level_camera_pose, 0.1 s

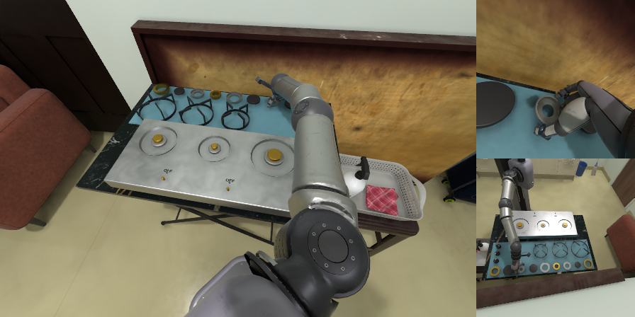R 164 558 712, -22 96 19, 64 0 77, 42, tips 13 2 105, 13 76 105, 5 36 63, -8 34 55. Base. Head -40 55. Camera 1293, 0 82 57, 100 0 0
R541639428478596519564500577042t500500500i500500500m500500500r500500500 B500500500 E500500

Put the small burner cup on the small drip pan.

R541640428477596518563500578036t500504500i500495500 E501500
